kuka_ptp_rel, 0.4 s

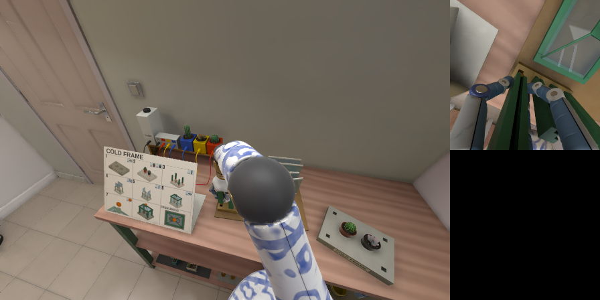R joints -57 31 -26 101 17 52 109, 432 284 98, 0 1 -100, 8 -100 -1, 16, tips 0 -31 150, 6 4 146, -8 4 147. Torso joints 508. Base. Camera 22 173 723, 74 19 -64, 25 -97 0

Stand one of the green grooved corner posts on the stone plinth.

PTP_REL {A1 0.05, A2 -7.66, A3 -0.94, A4 -6.45, A5 -5.09, A6 13.49, A7 -3.06}
GRIP(1.0)
